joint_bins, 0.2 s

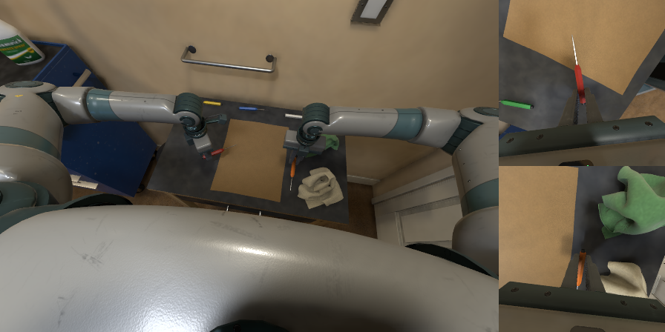R joints 67 33 -98 117 63 -81 91, 462 -119 807, 0 0 -100, -6 -100 0, 14. L joints 61 50 -91 127 61 -84 23, 427 224 824, 0 1 -100, -84 -54 0, 15. Torso joints 769. Base. Camera 115 10 1471, 41 6 -91, 15 -99 0

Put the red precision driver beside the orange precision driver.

129 129 130 132 130 125 133 18 130 118 121 133 124 125 117 17 128 128 128 128
